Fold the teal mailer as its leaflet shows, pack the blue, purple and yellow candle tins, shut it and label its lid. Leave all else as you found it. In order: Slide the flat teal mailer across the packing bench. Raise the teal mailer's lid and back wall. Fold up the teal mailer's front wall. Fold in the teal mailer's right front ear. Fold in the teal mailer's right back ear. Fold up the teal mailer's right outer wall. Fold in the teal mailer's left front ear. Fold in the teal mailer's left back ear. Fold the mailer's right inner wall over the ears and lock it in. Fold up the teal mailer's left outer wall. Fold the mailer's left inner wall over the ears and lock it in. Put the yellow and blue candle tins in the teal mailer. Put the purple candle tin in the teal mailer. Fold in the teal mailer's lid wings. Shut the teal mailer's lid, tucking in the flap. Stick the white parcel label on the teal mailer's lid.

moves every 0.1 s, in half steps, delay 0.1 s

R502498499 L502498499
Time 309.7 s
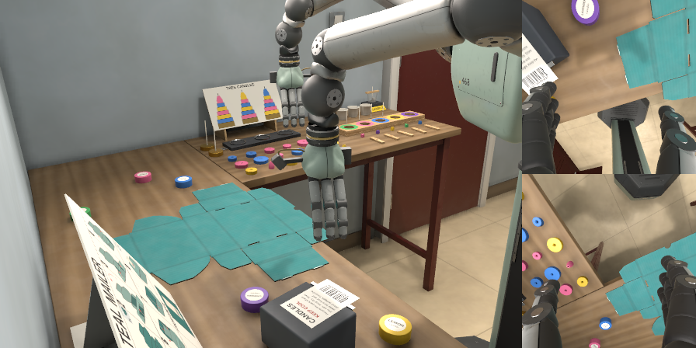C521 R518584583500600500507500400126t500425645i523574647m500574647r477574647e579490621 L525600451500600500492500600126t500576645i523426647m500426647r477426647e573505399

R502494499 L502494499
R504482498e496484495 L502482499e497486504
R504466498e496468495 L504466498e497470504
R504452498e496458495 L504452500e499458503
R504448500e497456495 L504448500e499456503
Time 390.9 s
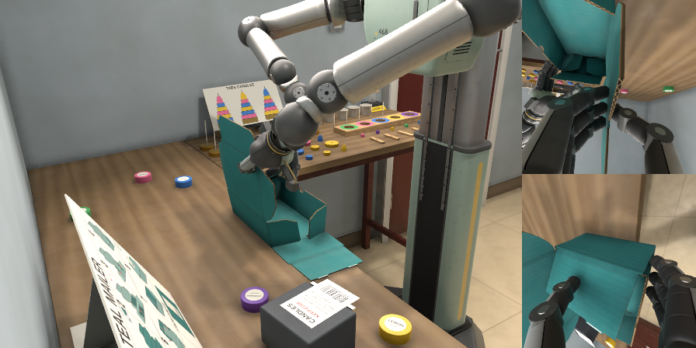C521 R501616543465584459575551542086t500455650i523559650m500558650r477556651e492528637 L493588487465561571412505452000t500508642i523492646m500492646r477491646e591506443

R499502485513504494500t500505498i500494500m500495500r500497499 L518504514497500504500
R500502487513504494500t500499498i500495499m500497499r500499498 L515504513497500504500t500490496i500504498m500505498r500508497
R501504488513506494500t500495498r500501498
R502506490514506493500t500493497i500496498m500499498r500501498
R502508490514504493500t500491497i500498498r500502498
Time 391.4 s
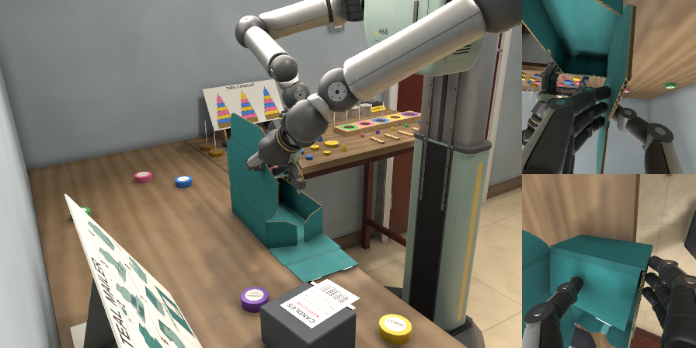C521 R501617540468590471580542544083t500454648i523557648m500555649r477554648e491527623 L496588489463561570412501453000t500508642i523493645m500492646r477490646e594505442

R504510494514504493500t500494498i500498499m500499499r500500499
R505510496514504491500t500498499i500496500m500498499r500499499
R504510498514502491500t500501499i500496500m500497499r500497499
R503510501513502490500t500503500i500496500m500497500r500497500
R502510504513502490500t500505500i500496500m500497500r500497500
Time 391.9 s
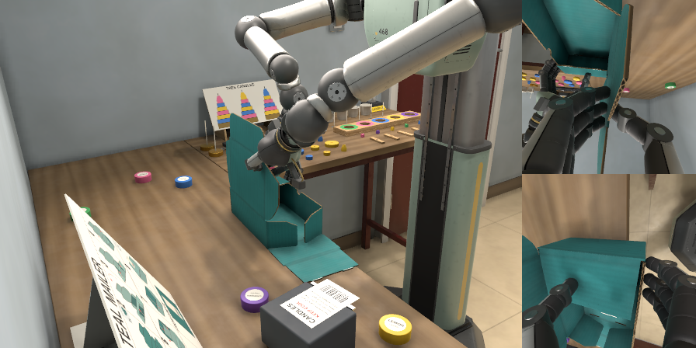C521 R502619538474595483583531546085t500449645i523553647m500552647r477552647e491527613 L496588489463561570412501453000t500508642i523493645m500492646r477490646e594505442

R502508504509500491500t500506500i500495500m500496500r500496500e502496481 Li500503499r500510496
R502506504506500493500t500508500i500495500m500496500r500496500e501490484
Rt500509500i500494500m500495500r500496500
R502502504502500499500t500510500i500494500m500495500r500496500
Rt500510499i500493500m500494500r500495500
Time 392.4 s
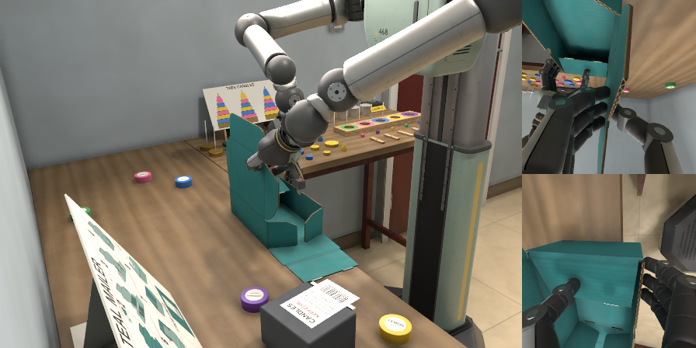C521 R502620538478597488585525547077t500454645i523549647m500548647r477547647e492525610 L496588489463561570412501453000t500508642i523493646m500492646r477490646e594505442

Rt500510499i500493500m500494500r500495500
Rr500496500
R501500506499498498500t500505500i500493500m500494500r500495500
R502500510502490499500t500503500
R506500517503480501500t500502500
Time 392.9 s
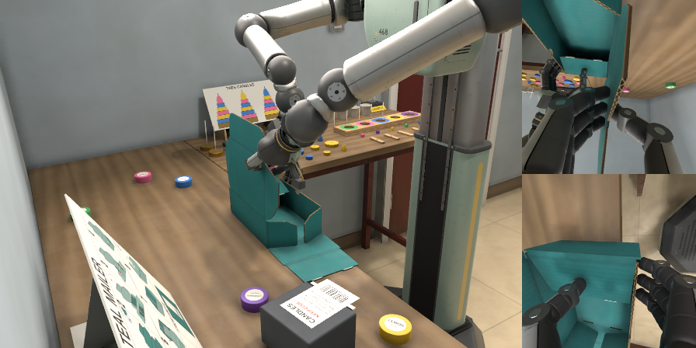C521 R503620539479597488584525548064t500461645i523544647m500543647r477541647e491525611 L496588489463561570412501453000t500507642i523493646m500491646r477490646e594505442

R511502524504470503500t500497500i500500499m500501500r500502500
R513502527504464503500t500491500i500505500m500507500r500507500
R508500527505462502500t500489500i500508500m500509500r500509500
R503500521505464502500t500498500i500499500m500500499r500501499
R496500515504464503500t500498500i500501500m500501500r500501500
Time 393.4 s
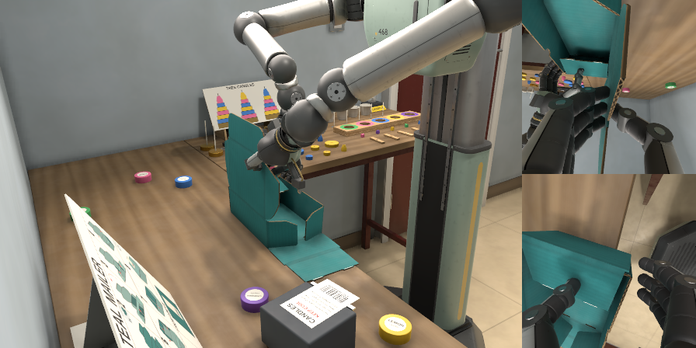C521 R505620544480597485566524571077t500452645i523547647m500547647r477546647e490524616 L496588489463561570412501453000t500507642i523493646m500491646r477490646e594505442

R490498511501462502500
R489498510503462501500i500501500r500501500
R488498508504464503500t500502500i500499500m500499500r500499500
R487500506502464504500t500506500i500497500m500497500r500497500e497486517
R487500506501464502500t500513500i500494500m500494500r500494500
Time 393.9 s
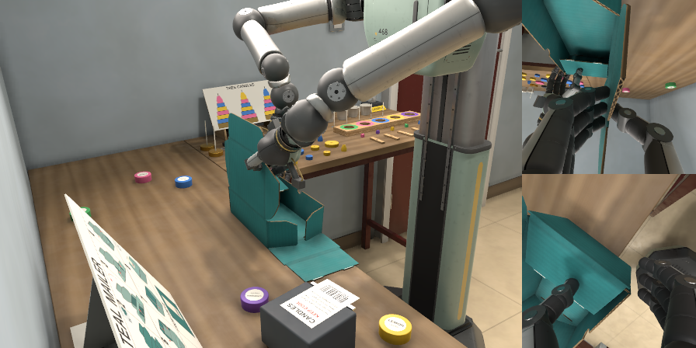C521 R502620546483597481537524590077t500451645i523546647m500546647r477546647e490521623 L496588489463561570412501453000t500507642i523493646m500491646r477490646e594505442

R487498506502464504500t500521498i500490499m500490499r500490499
R488500503503464505500t500522497i500489499m500489499r500489499
R487500501501462506500t500499500i500501500m500500499r500501500
R487500501500462504500t500494501i500502501m500501501r500502501
R487498500500464504500t500491501m500502500
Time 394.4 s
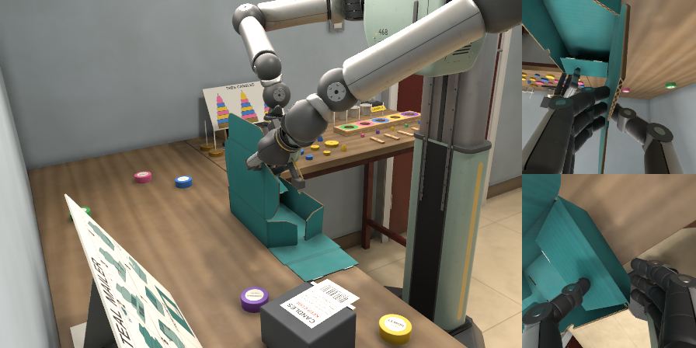C521 R499620547487596477503524597055t500465644i523538646m500537646r477538646e489518627 L496588489463561570412501453000t500507642i523493646m500491646r477490646e594505442

R488498497501466506500t500497501i500497500m500498500r500497500
R491500495501468506500
R493498494501468506500t500502500i500498500m500498500r500498500
R495498494499470507500t500501500m500500501 Li500502499
R497498495499472507500t500506500i500497500m500497500r500497500
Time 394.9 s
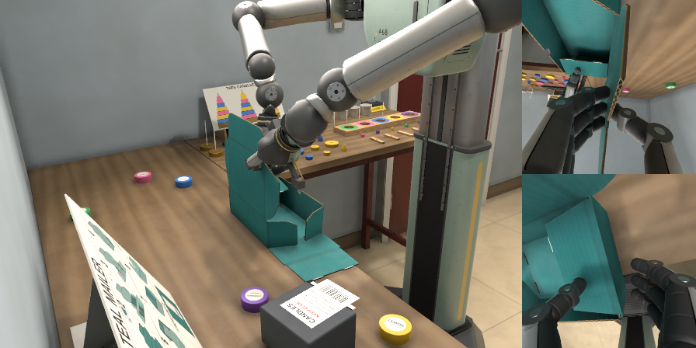C521 R496620545490596473469523592058t500461645i523536647m500536647r477536647e489516630 L496588489463561570412501453000t500507642i523492646m500491646r477490646e594505442

R497498495501474506500t500516497i500492499m500492499r500491499
R497498495501474506500t500519496i500490498m500490498r500490498
R496498497501478506500t500526492i500485497m500485497r500485497
R497498499502486504500t500522494i500487498m500487498r500487498
R498500501501494502500t500492504i500503502m500503502r500503502
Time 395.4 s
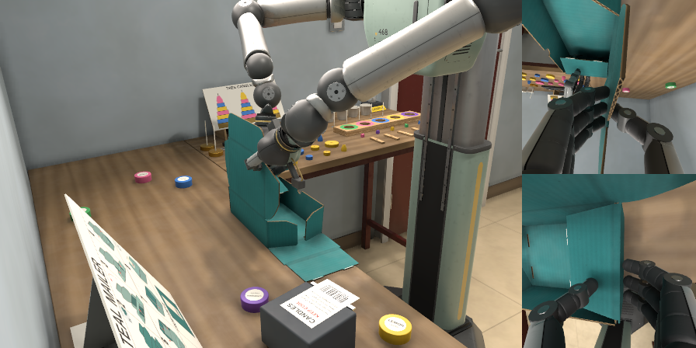C521 R495619543491595471449520584021t500483640i523523645m500522644r477521644e489515629 L496588489463561570412501453000t500507642i523492646m500491646r477490646e594505442

Rt500483505i500507502m500508502r500508502
Rt500480505i500508502m500508502r500509502
Rt500485503i500503501m500503501r500504501
Rt500490501i500501500m500501500r500501500
Rt500494501 Lr500511495
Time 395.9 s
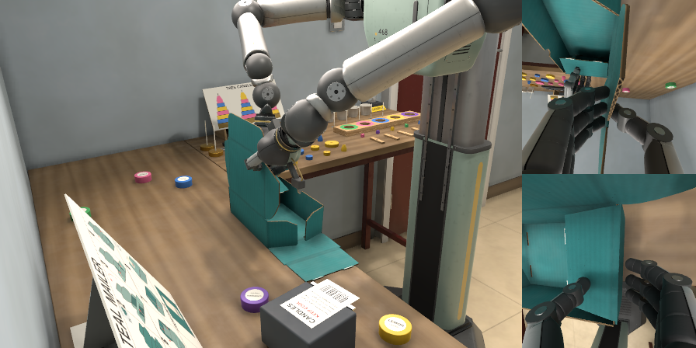C521 R495619543491595471449520583048t500464646i523530647m500530647r477529647e489515629 L496588489463561570412501453000t500507642i523492646m500491646r477490646e594505442

Rt500498500
Rt500501500
Rt500502500
Rt500503499
Rt500505499
R500504500503502501500t500506499 Lt500485492i500506498m500509496r500514494
R500510496506504504500t500506499 L501504502499500498500t500481489i500508497m500511495r500516492
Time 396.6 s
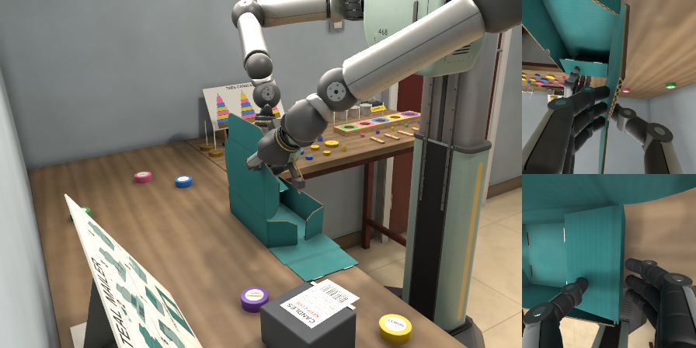C521 R495619543491595471449520583048t500464646i523529647m500529647r477529647e489515629 L496588489463561570412501453000t500507642i523492646m500491646r477491646e594505442

R498518490511506506500t500503499i500499500m500499500r500499500e499500447 L498504501500502500500t500480489m500512495r500517492
R495526485515510508500 L496504500500504500500
R495532485518510509500t500506499i500496499m500496499r500496499 L496504500498504501500
R498532492518508509500t500505499 L498504501498504501500i500509496
R500530500515506508500m500497500 L499504503
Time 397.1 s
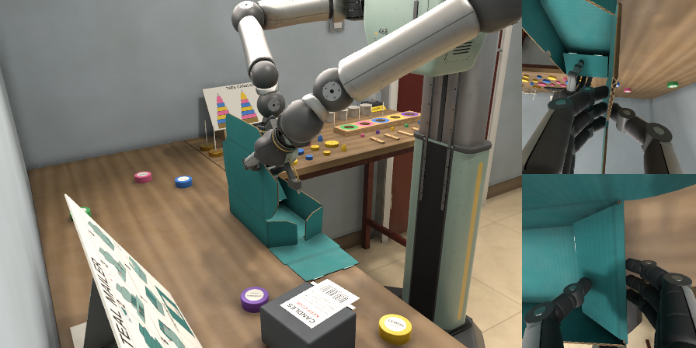C521 R493626540482597485454505589040t500470644i523528646m500528646r477528646e490517612 L495588489465561571410500456000t500507642i523492646m500492646r477492645e592505443

R499528503512504507500t500503500i500496500m500496500r500496500
R498524505511504506500t500503500i500496500r500495500 L502504504500500500500
R498516505509502505500t500505500i500496500m500496500r500495500
R500510504t500506499i500496499m500495499r500495499
Rt500507499i500495499r500494499 L502504504
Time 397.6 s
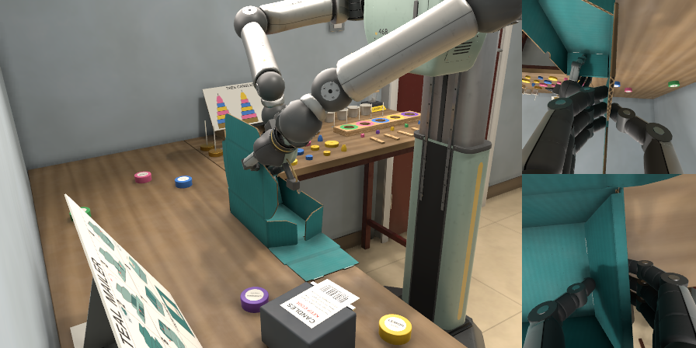C521 R493631541478597494457496590032t500474644i523524646m500524646r477524646e492519605 L494588489465561571410499456000t500507642i523491646m500492646r477492645e592505443

Rt500507499i500494499m500495499r500493499
R503500501500500500500t500507499m500495499
Rt500507498i500494499m500494499r500493498
Rt500508498i500493499m500493499r500492498
Rt500508498i500492499m500493499r500491498
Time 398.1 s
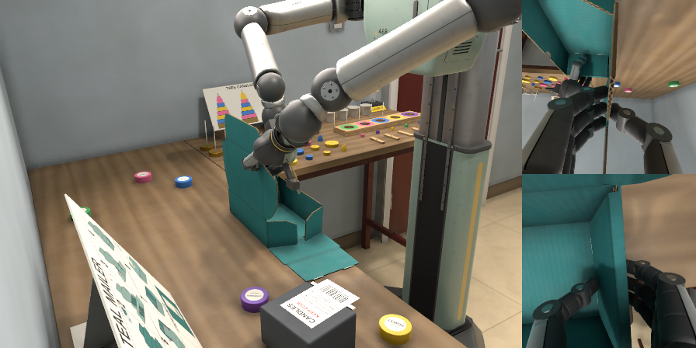C521 R493631541477597495457495590024t500479643i523521646m500521646r477521646e492520604 L494588489465562571410499456000t500507642i523491646m500492646r477492645e592505443

R503500501t500509498m500493499
Rt500510497i500492498m500492498r500491498
R501500502t500511496
R500500504t500513496i500491498m500491498r500490498
Rt500514495i500490497
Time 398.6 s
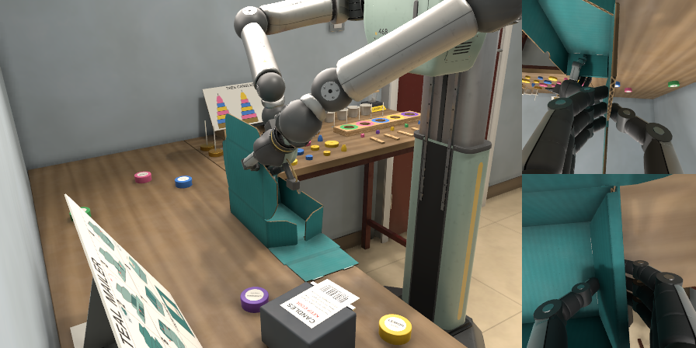C521 R493631542477597495457495590022t500480643i523519646m500519646r477519646e492520605 L494588489465561571410499456000t500507642i523492646m500492646r477492645e592505443

R500500504500500500500t500515495m500491497r500490497
R500500504
R498500505t500517494i500490497m500491497r500490497
R499500507
R497500508t500519493i500489497m500490497r500489497
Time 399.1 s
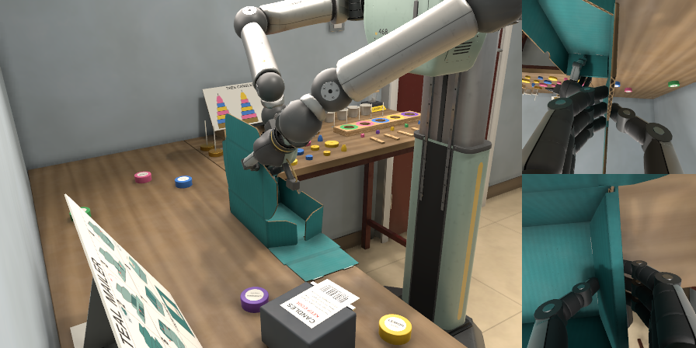C521 R492631542477597494457495590020t500480644i523517646m500517646r477517646e492520605 L494588489465561571410499457000t500507642i523491646m500492646r477492645e592505443

R499500507
R499500507t500520491i500489496r500489496
hold
Rt500522491i500488496m500489497r500488496 Li500510496r500514493
Rm500489496
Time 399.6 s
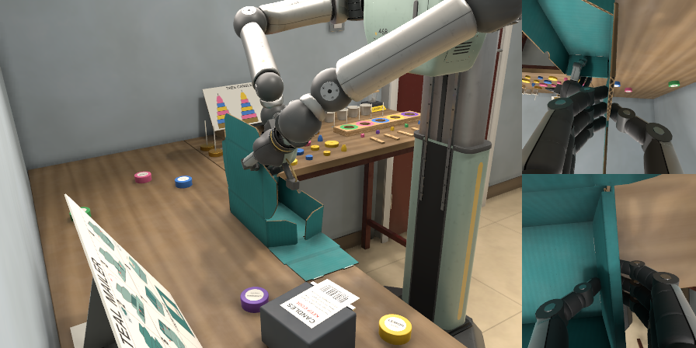C521 R492631543477597495457495590013t500484643i523514645m500514645r477514645e491520606 L494588489465561571410499457000t500507642i523491646m500492646r477492645e591505443

Rt500513496i500492498m500493498r500492498
R502496499t500511496i500492498m500492498r500492498
Rt500511495i500491497m500492497r500491497
Rt500514493i500489496m500490496r500490496
R501500497t500516492m500490496r500490496
R501504497t500517491i500488495m500488496r500488496
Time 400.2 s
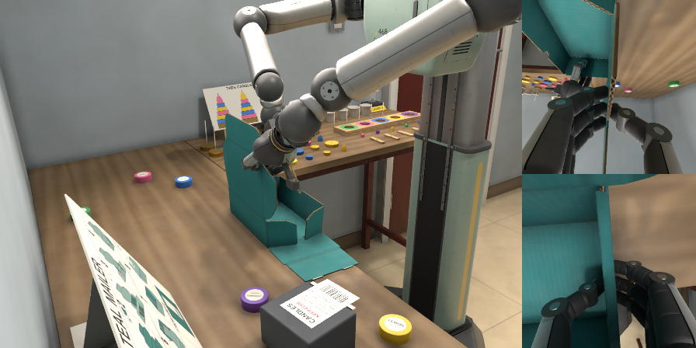C521 R492631544477597495457495590004t500489642i523511645m500511645r477511645e491520606 L494588489465561571410499457000t500507642i523492646m500492646r477492645e592505443

R502508499
R502514499
R501518497t500517492
R501520497t500518490i500489496m500490496r500489496
hold
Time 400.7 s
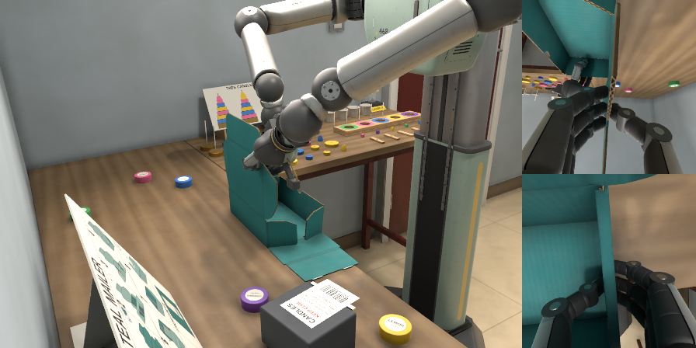C521 R492632544477597495457494590003t500489642i523510644m500510645r477510645e492520606 L495588489465562571410499457000t500507642i523492646m500492646r477492645e591505443

R502520499
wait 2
R502514499t500510496i500494498m500494498r500493498
R504508498t500501500i500499500m500499500r500499500
R504502498496500497500t500499500i500501500m500501500r500501500
R504492498497500495500i500499500m500499500r500499500
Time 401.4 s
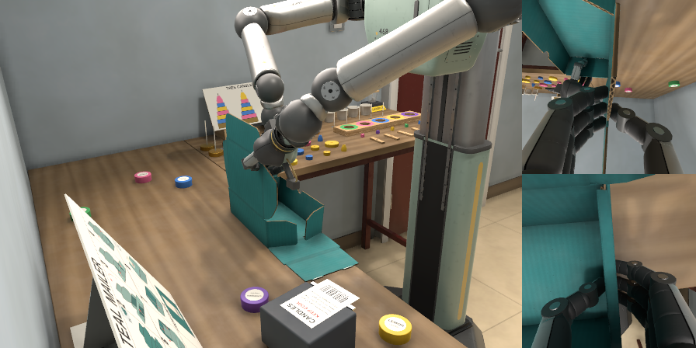C521 R492632544477597495457495590005t500489642i523512645m500512645r477512646e492520606 L494588489465561571410499457000t500507642i523492646m500492646r477492645e591505443

R507474501499498489500i500499500m500499500r500499500
R511456506500498482500
R512444507501500484500t500499500i500499499m500500499r500500499
R510440506501500488500t500501500i500498499m500499499r500499499
R504440505501500493500m500498499
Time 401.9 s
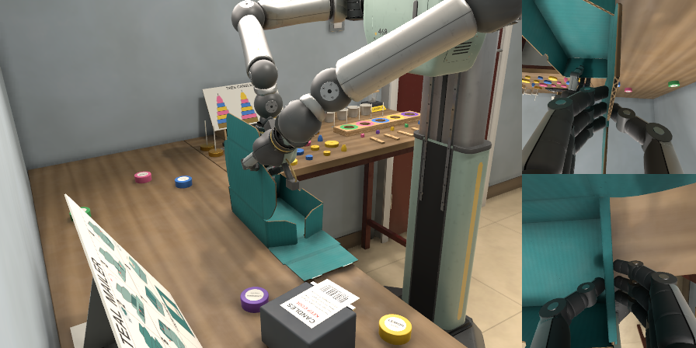C521 R494621545489599495456500590009t500487642i523514645m500513645r477513646e490514611 L494588489465561571410499457000t500507642i523492646m500492646r477492645e592505443

R501444502t500494503i500502501m500501501r500502501
R500462500t500497502i500501501r500500501
R501484502t500505499i500497500m500498500r500496499
R501494502t500515494i500492498m500493498r500491497
R501496502t500499502i500499501m500499501r500499501
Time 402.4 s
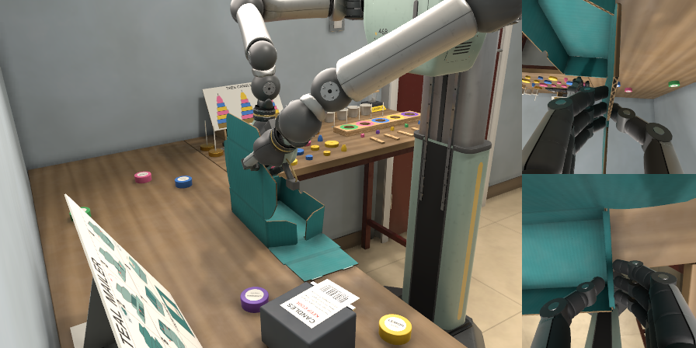C521 R494613545490599495456500590003t500490642i523511645m500511645r477510645e489509613 L494588489465561571410499457000t500507642i523492646m500492646r477492645e592505443

R501496502t500498503i500498501m500498501r500499502
R501496502t500498504i500498502m500499502r500499502
R501502502t500502501i500496500m500496500r500496500
R501510502t500504500i500495500m500495500r500495500
R501516502t500505500i500496500m500495500r500496500
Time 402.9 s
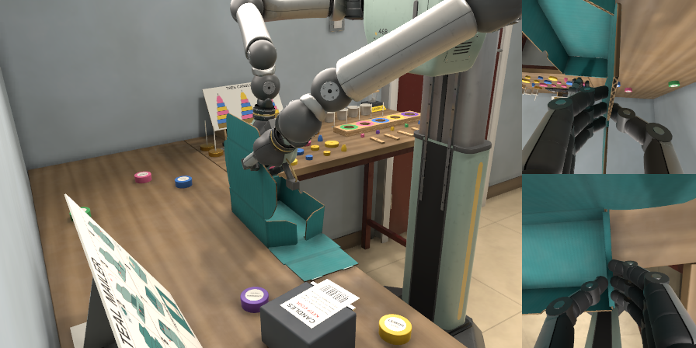C521 R494613545490599495456500590001t500490645i523508647m500508646r477507647e489509613 L494588489465561571410499457000t500507642i523492646m500492646r477492645e592505443

R501516502t500507497i500496498m500497498r500497498
R501516502t500516492i500491496m500491496r500492496
R503518501t500510495i500495498m500494497r500495498
R504522500t500502499i500501501m500497499r500499501
R504526500t500509495i500499500m500492497r500495499
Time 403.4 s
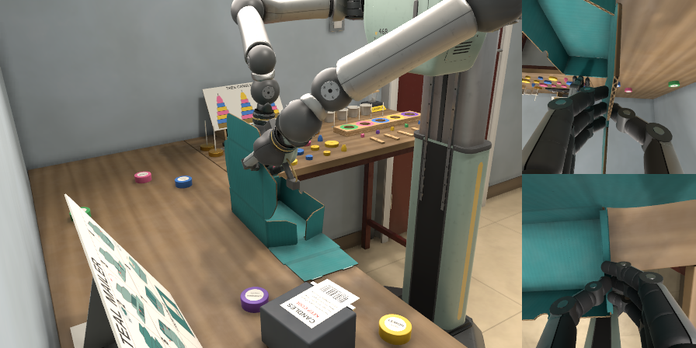C521 R494616545490599495456500590000t500495643i523500644m500508647r477504644e490511612 L494588489465562571410499457000t500507642i523492646m500492646r477492645e591505443

R504530500t500514492i500496498m500489495r500492498
R504532500t500515492i500495497
Rt500515492i500496498m500488496
Rt500516491m500488495r500490498
hold
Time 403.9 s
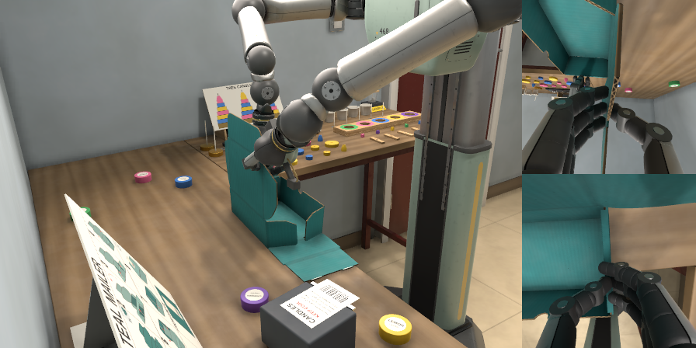C521 R494616545491600496455500590000t500495643i523496642m500508647r477504643e490511612 L495588489465562571410499457000t500507642i523492646m500492646r477492645e591505443

R504532503t500517490i500498499m500487494
hold
Rt500519489r500489498
R504528503 L494506501501500497500
R504526503t500520488i500498499m500486493r500488497 L485506496502500495500
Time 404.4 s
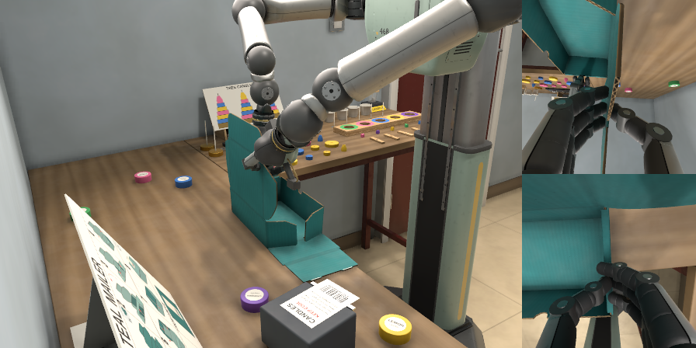C521 R494616544492600496455500589000t500495643i523494642m500507647r477504643e490511612 L495588489465561571410499457000t500507642i523492646m500492646r477491645e591505443

R502520504 L476506491505498491500t500485492i500507497m500510496r500512495
R502514504t500522487m500485493r500487497 L470508488506498489500t500488494i500506498m500508497r500510496
R502512504 L469510486506500489500t500494497i500503499m500504498r500505498
R502512504 L476508491505500491500t500499500i500501500m500501500r500499500
L487506495502498495500t500500499m500500499
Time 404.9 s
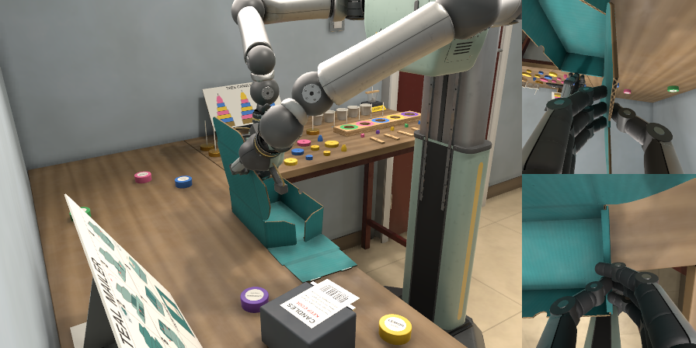C521 R494616544492600496455500590000t500496643i523493641m500508647r477503644e490511612 L487588485471561574410509457000t500508642i523489647m500491646r477492645e582508449

R504512503 Li500501500m500499500r500499500
Lt500500499r500499500
Lt500501500i500500499m500499500r500498500
R502512504 Lt500502500i500499499m500498500r500498500
Lr500498500
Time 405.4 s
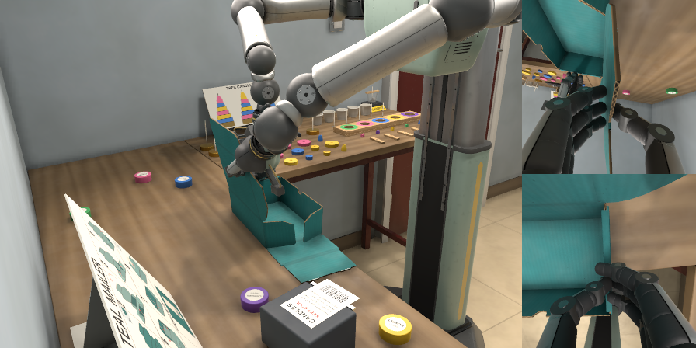C521 R494616544491600495456500590000t500496643i523493641m500508647r477503644e490511612 L487589485471561574411510456003t500510642i523488647m500489646r477490646e582509449

Lt500502500i500498499m500498500r500497500
L500500500t500505501i500495499m500496500r500495500
Lt500506502i500495500m500496500r500495501
Lt500506502
Rt500519488i500501500m500486493r500490496 L505490491t500507502i500497501m500496501r500496501
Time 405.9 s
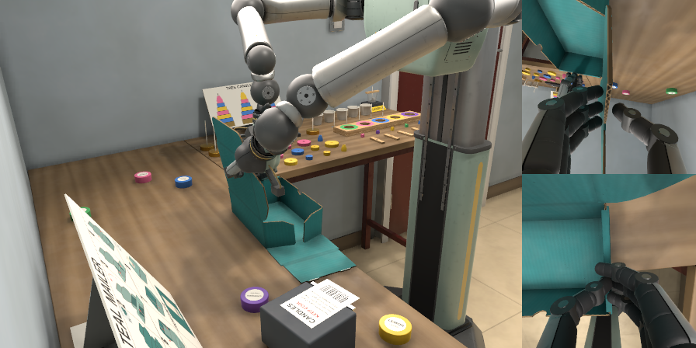C521 R494616544491600495456500590000t500496643i523493641m500508647r477503644e490511612 L487589485471561574411510456014t500515644i523483646m500484646r477484646e582509449

Rt500508495i500508503m500493497r500498500 L512474470t500506501m500496500r500496500
R502508504t500497500i500514505m500499499r500504502 L524454447t500505501i500497500r500496500
R502500504t500489502i500519505m500505500r500510503 L532442432498500501500t500506501i500496500m500496500r500496500
R502488504t500493502i500511503m500502500r500509503 L547454440492498502500t500504500i500498500m500497500
R502470504t500492501i500509501m500504500r500513503e498476501 L566480467481494502500t500506500i500495500m500495500r500495500
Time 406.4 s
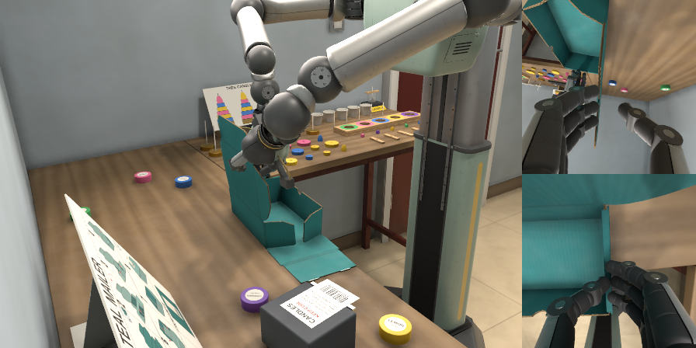C521 R494615545491599495456500590004t500489644i523510646m500511647r477509646e489510613 L493579471470563572411508455027t500523645i523478647m500479647r477479647e590500444

R505452502t500496501i500503501m500502500r500505501 L582506490471490505500t500503500i500498500m500498500r500498500e586468466
R511438499t500494500i500505500m500505500r500505500 L590518504465488505500t500505500i500495500m500495500r500495500e600492464
R514442498497510499500t500497500i500503500m500503500r500501500 L592524508463488506500t500502500i500498500m500498500r500498500e599506471
R514460496496526497500t500495500i500505500m500505500r500504500 L589526507463488506500t500505500i500495500m500495500r500495500e594506478
R513480494494540496500t500498500i500503500m500502500r500502500 L583528507465488505500t500503500i500498500m500498500r500498500e582510486
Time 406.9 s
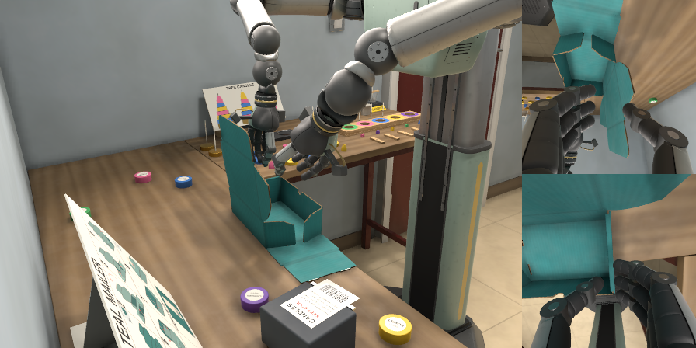C521 R496602544491599494464502593015t500483645i523515646m500515647r477516647e489502614 L516584470459579546417488446037t500528645i523474647m500474647r477473647e618497435

R513490494494546496500t500495500i500505500m500505500r500505500 L572526508469488506500t500505500i500495500m500495500r500495500e571512491
R512498497494548496500t500497500i500502500m500503500r500502500 L556524507476488505500t500502500i500498500m500498500r500498500e553516495
R513498494492550497500t500494500i500505500m500505500r500505500 L535520504484490503500t500505500i500495500m500495500r500495500e528514498
R513498494492552497500t500497500i500502500m500502500r500502500 L520520504490490502500t500502500i500498500m500498500r500498500e511512499
R513496494491550495500t500495500i500505500m500505500r500505500 L511520504493490503500t500505500i500495500m500495500r500495500e508510498
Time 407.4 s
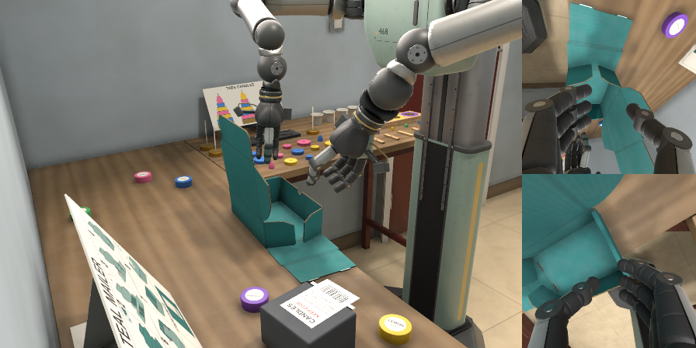C521 R500600541491599492509509599026t500477645i523521646m500521647r477521647e489505614 L529591470452584525423474441047t500533645i523468647m500468647r477468647e631500434

R514498496491550495500t500498500i500502500m500502500r500502500e499502498 L511518504493490503500t500503500i500498500m500498500r500498500e504512500
R514496496492550497500t500495500i500505500m500505500r500505500e500500496 L511518504493490503500t500505500i500495500m500495500r500495500e508518498
R514496491491550495500t500498500i500502500m500502500r500502500e501504493 L511518506494490505500t500503500i500498500m500498500r500498500
R513498490492550493500t500495500i500505500m500505500r500505500e500512496 L512518503494490505500t500505500i500495500m500495500r500495500
R511498486493550490500t500498500i500502500m500502500r500502500e503506488 L512518503493490503500t500503500i500498500m500498500r500498500
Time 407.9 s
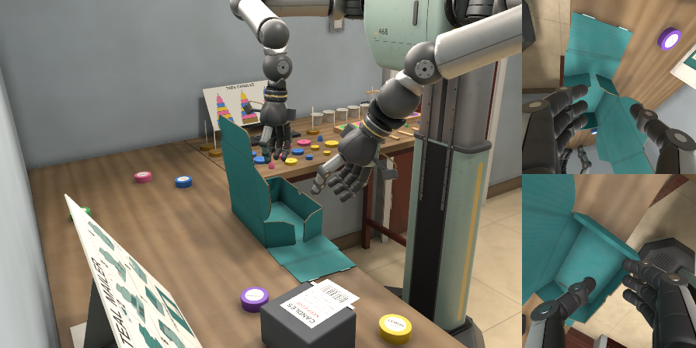C521 R503600539491599489553515583035t500473645i523526646m500526647r477526647e489506613 L531596470446583515430467436056t500538645i523464647m500464647r477464647e634504434

R510500484493550490500t500495500i500505500m500505500r500505500e503490483 L511518504493490503500t500505500i500495500m500495500r500495500
R509498482493550490500t500498500i500502500m500502500r500502500 L511516504494492505500t500502500i500498500m500498500r500498500
R509498482493550490500t500495500i500505500m500505500r500505500 L512518503494492505500t500505500i500495500m500495500r500495500
R511500486494550487500t500498500i500502500m500502500r500502500 L515520504493490503500t500503500i500498500m500498500r500498500e503518501
R510498484494550487500t500495500i500505500m500505500r500505500 L511516506493490503500t500506500i500495500m500495500r500495500e501518497
